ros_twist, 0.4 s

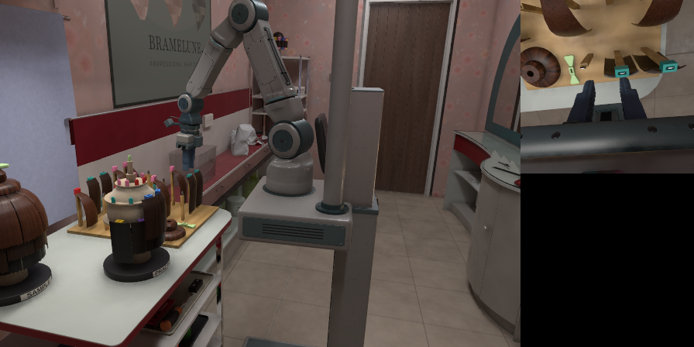R 438 -114 1004, 7 0 -100, -9 -100 -1, 29. Base. Camera -76 1142 1355, 19 -94 -27, -98 -20 2

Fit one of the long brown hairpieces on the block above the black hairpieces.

twist: {linear: {x: 0.007, y: -0.040, z: -0.009}, angular: {x: 0.00, y: -0.01, z: 0.05}}
gripper: {position: 0.029}
cmd_vel: {linear: {x: 0.000, y: 0.000}, angular: {z: 0.000}}
